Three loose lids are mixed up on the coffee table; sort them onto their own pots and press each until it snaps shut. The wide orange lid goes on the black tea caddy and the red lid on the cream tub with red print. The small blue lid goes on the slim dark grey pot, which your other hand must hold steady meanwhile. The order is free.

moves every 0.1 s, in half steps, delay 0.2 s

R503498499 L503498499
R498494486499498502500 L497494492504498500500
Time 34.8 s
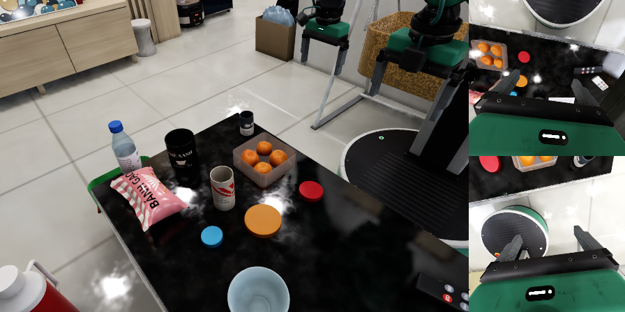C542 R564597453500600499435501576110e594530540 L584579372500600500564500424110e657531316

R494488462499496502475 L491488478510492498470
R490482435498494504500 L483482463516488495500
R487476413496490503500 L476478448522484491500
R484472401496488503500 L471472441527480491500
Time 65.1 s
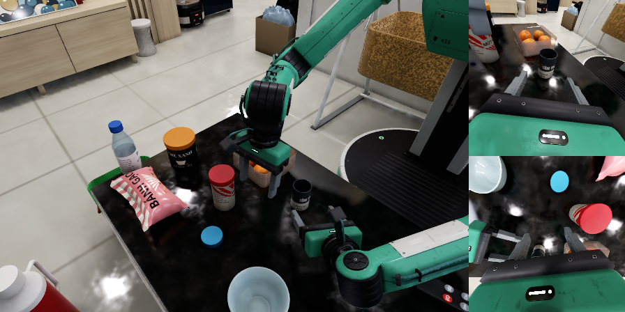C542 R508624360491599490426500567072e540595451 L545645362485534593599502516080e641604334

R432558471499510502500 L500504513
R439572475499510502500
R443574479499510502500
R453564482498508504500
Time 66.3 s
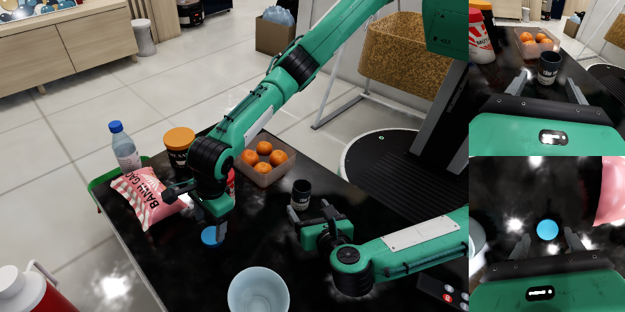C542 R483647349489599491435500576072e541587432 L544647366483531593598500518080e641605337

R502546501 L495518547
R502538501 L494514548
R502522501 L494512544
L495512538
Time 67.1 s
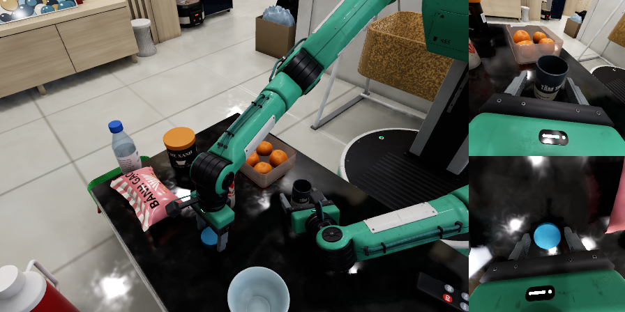C542 R483658349489599491435500576072e544588429 L542653381483531593598500518080e639607344

L503498499500500500460
R502498501 L502498501500500500462
hold
hold
hold
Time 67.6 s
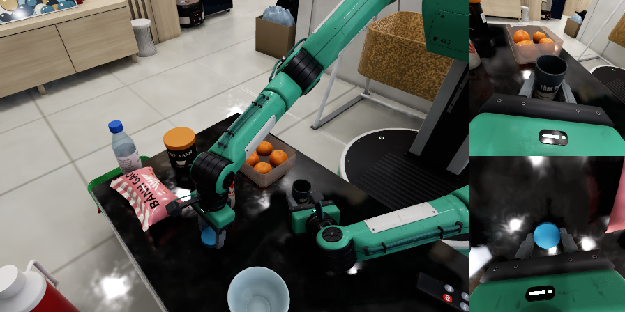C542 R483657349489599491435500576054e544588429 L542653381483531593598500518045e639607344

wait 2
R507478504500498500500
R515456505500492500500
R534442512500482500500e486514547
R553436519500474500500
R571446528501470498500
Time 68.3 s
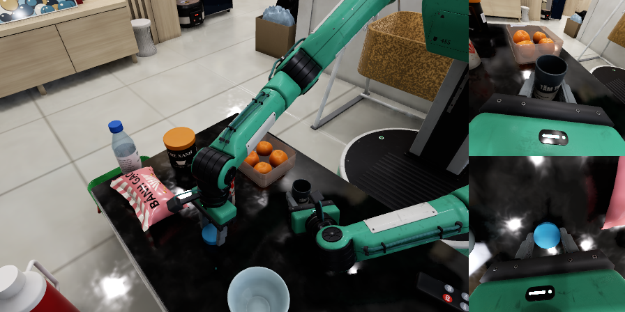C542 R486651350489599490431500573054e542590436 L542653381483531593598500518045e639607344

R583458530501468498500
R589468532501468498500
R591470533501470498500
R591472533501468498500
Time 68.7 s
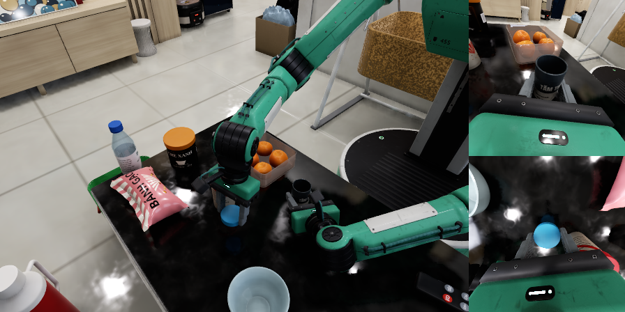C542 R502641356491599488417499555054e542597451 L542653381483531593598500518045e639607344

R591472533501468498500
R592474534501468498500
R591474533501468498500
R586472533501470498500
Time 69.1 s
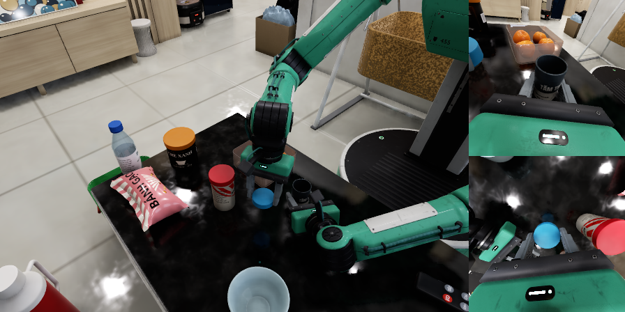C542 R521635364494599486406499534054e543601462 L542653381483531593598500518045e639607344

R581474531501472498500
R565482523503478499500
R544488515500484500500
R523492507500492500500
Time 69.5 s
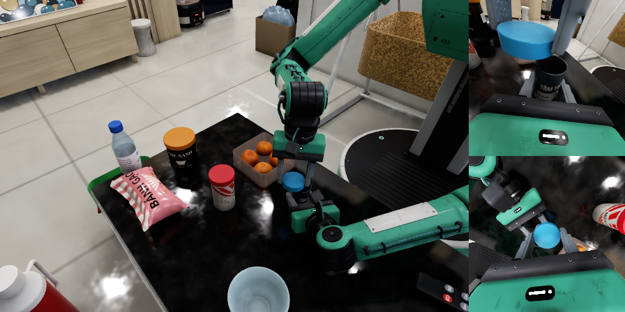C542 R539629371498599486401499513054e544603468 L542653381483531593598500518045e639607344

hold
hold
hold
R497514505
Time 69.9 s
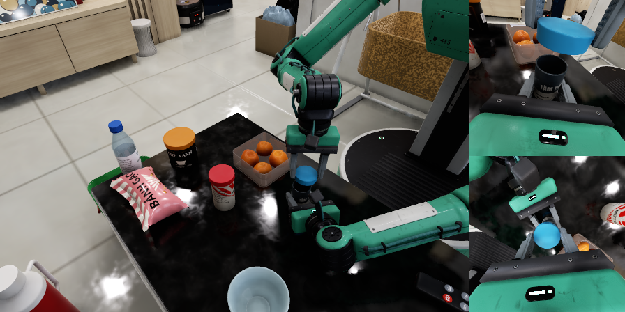C542 R543628373498599486400499508054e544603469 L542653381483531593598500518045e639607344

R496530509
R496534507
R499528502
R502524501
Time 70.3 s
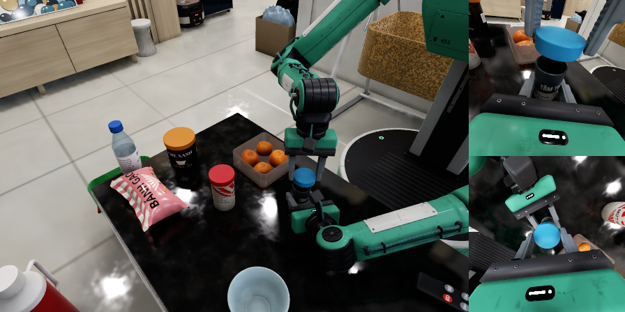C542 R543633374499599486400500508054e545604471 L542653381483531593598500518045e639607344

R502522501
R502512501
hold
hold
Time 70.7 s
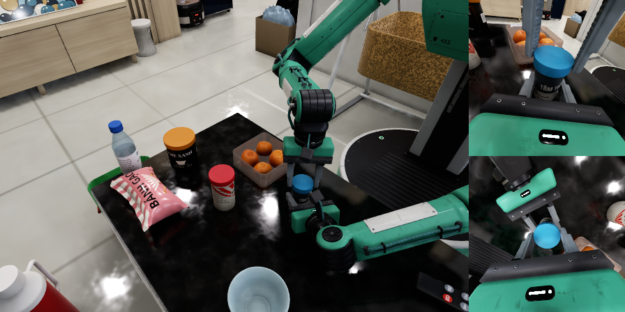C542 R543638374499599486400500508054e547605472 L542653381483531593598500518045e639607344

R500508500
R500518500
R502520501
R502522501
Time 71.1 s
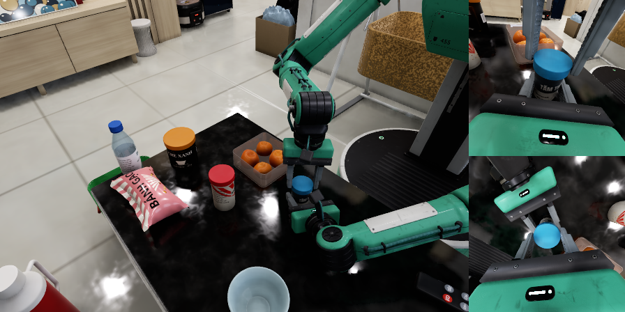C542 R542640374499599486400500508054e547605473 L542653381483531593598500518045e639607344

hold
hold
R502512501
R502502501 L502498501500500500531
R502500501
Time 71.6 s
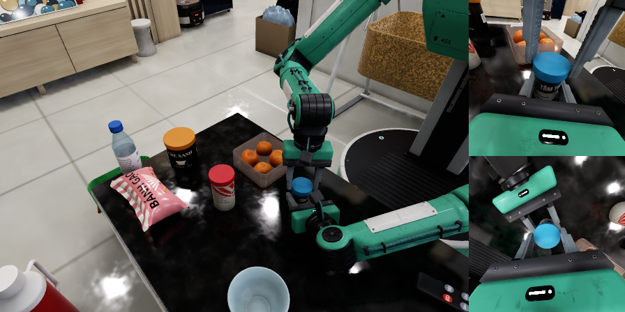C542 R542640374498599485400499508054e547605473 L542653381483531593598500518045e639607344

hold
L503496499
R502496501 L502496496
R502478501 L504492482
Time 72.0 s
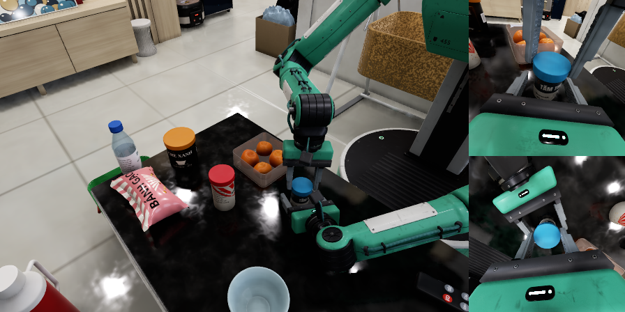C542 R542640374498599486400499508054e547605473 L542653381483531593598500518076e639607344

R501454503 L508484466
R492434516 L513476446
R482428536 L514466435
R472434557 L514450435
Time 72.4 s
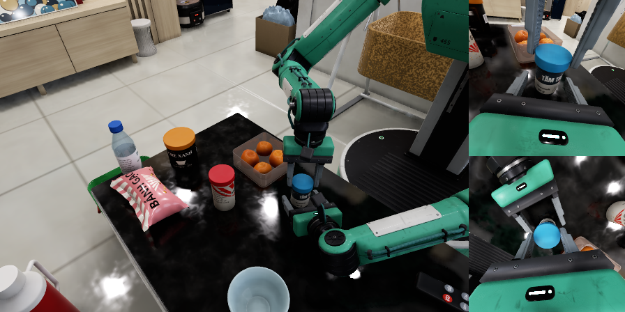C542 R542634375498599486400499508054e545603473 L543651375483531593598500518076e640607340

R464444574e462450568 L511438441
R460452581e458436582 L510434447
R458458582e473444582 L510438456
R457466583 L510452467
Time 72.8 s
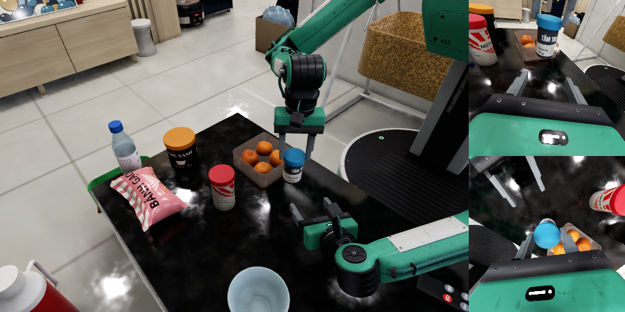C542 R535620388498599486400499508054e537593487 L546640361482531593598500518076e644605332

R458474586 L507464477
R456482590 L503480490
R453490591
R454498589
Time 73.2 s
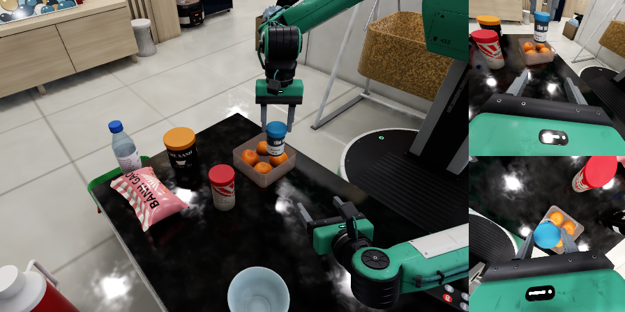C542 R525614407498599486400499507054e536583507 L547631355482531593598500518076e646603328

R454504589
R455514587
R458524586e527458567 L503498499
R459536583
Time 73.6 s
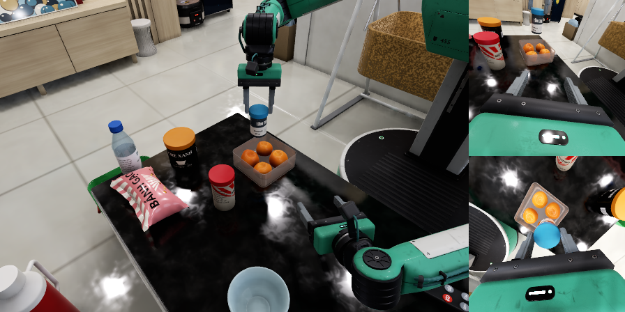C542 R514614427498599486400500508054e540570526 L547631355483531593598500518076e646603328

R461548579
R464554574
R466558570
R469556563
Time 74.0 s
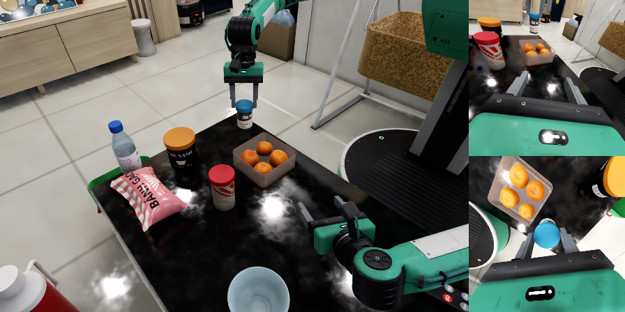C542 R505624445499599486400500507054e545560538 L547631354483531593598500518076e646603328

R474550554
R485542535
R494534517
R499518506
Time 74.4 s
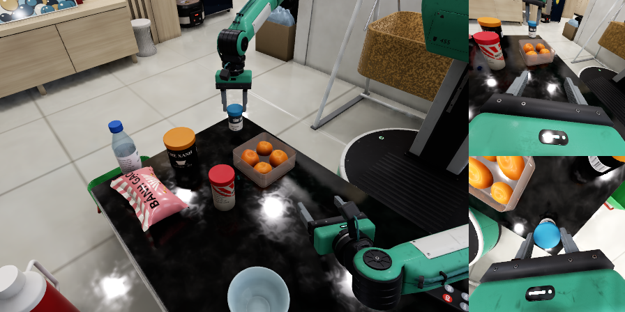C542 R498636457499599486400500508054e547557541 L547631354483531593598500518076e646603328

hold
hold
hold
R503498499500500500519
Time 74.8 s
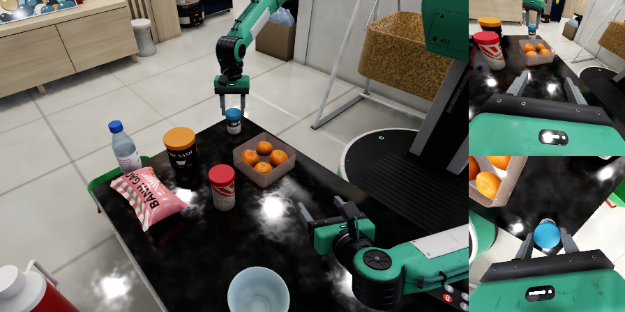C542 R497640459498599486400499508054e548559541 L547631354483531593598500518076e646603328

hold
hold
hold
R500488500
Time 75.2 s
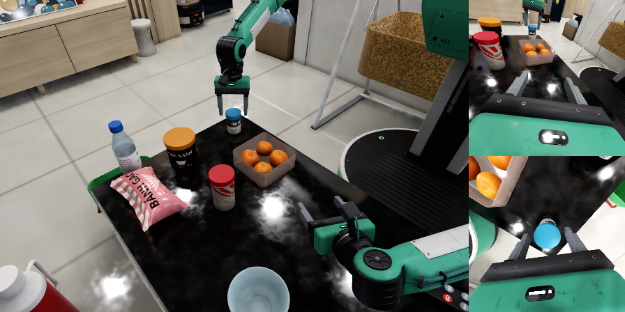C542 R498640459499599486400500508073e548559541 L547631354483531593598500518076e646603328

R500470500
R502450501
R504434502
R504424502
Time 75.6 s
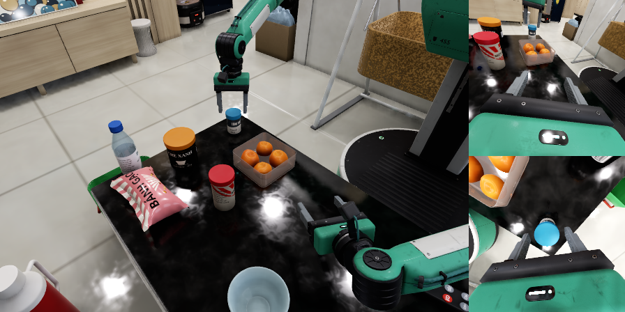C542 R497635459498599486400499508073e547554542 L547631354483531593598500518076e646603328

R502422505
R502434505
R501450503
R501470503
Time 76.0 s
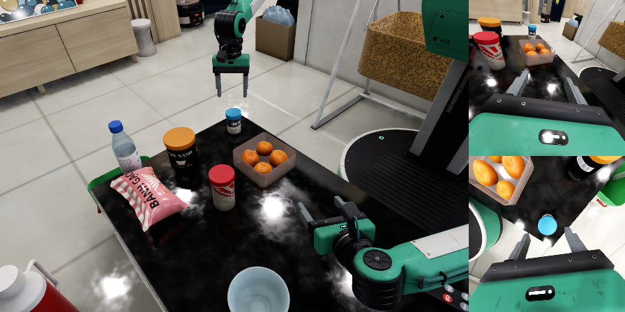C542 R498619459498599486400499508073e546541544 L547631354483531593598500518076e646603328

R502486501
hold
hold
hold
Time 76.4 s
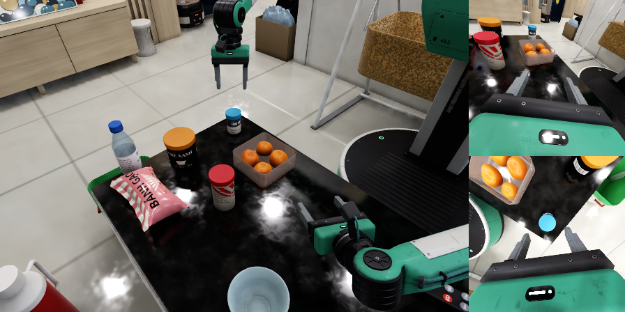C542 R498615460499599486400500508073e546537544 L547631354483531593598500518076e646603328

hold
hold
hold
hold
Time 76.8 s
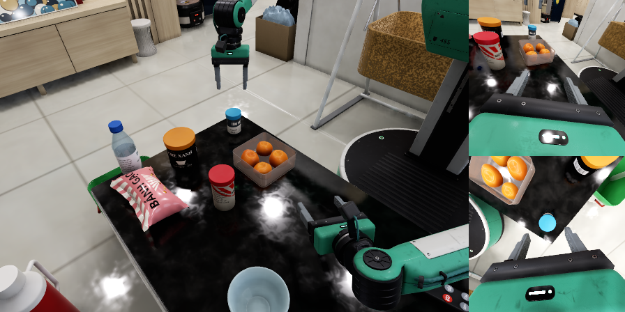C542 R498615460499599486400500508073e546537544 L547631354483531593598500518076e646603328

hold
hold
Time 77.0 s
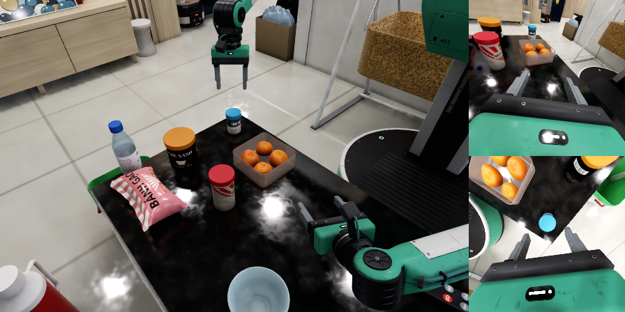C542 R498615460499599486400500508073e546537544 L547631354483531593598500518076e646603328

hold
hold
hold
hold
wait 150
done
